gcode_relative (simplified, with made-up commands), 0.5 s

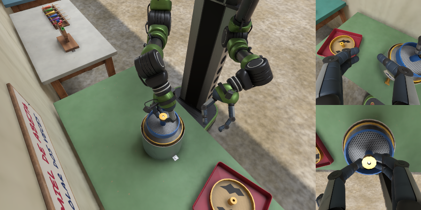R 560 187 226, 0 0 -100, -9 -100 0, 21, tips 0 -19 144, 12 19 145, -12 19 146. L 478 355 254, 74 19 -64, 25 -97 1, 42, tips 0 30 146, 12 -29 147, -12 -29 147. Base. Camera 872 429 840, -45 -39 -81, -66 75 0

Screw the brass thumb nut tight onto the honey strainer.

T1 G91 G1 X0.5 Y0.0 Z0.0 A0.0 B0.1 C-14.2 S6.0
T2 G91 G1 X0.0 Y0.0 Z0.0 A0.0 B0.0 C0.0 S42.2
